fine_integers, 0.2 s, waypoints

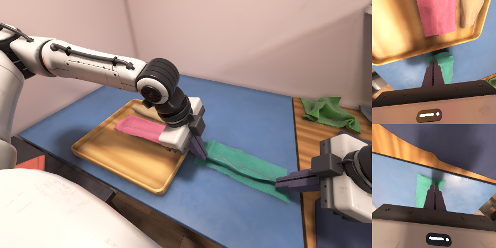R 424 -63 32, 20 34 -92, -96 -12 -25, 2. L 397 150 32, 27 -26 -93, 96 11 25, 2. Base. Head 32 42. Camera 141 44 397, 63 39 -67, 53 -85 0
42360,-6285,3200,-20935,17691,966,239,39697,15000,3210,18692,20284,-90,220,0,0,0,5582,7335

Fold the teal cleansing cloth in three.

42130,-6300,2800,-20936,17691,844,311,39553,15030,2809,18688,20251,-27,304,-3,0,-4,5609,7332
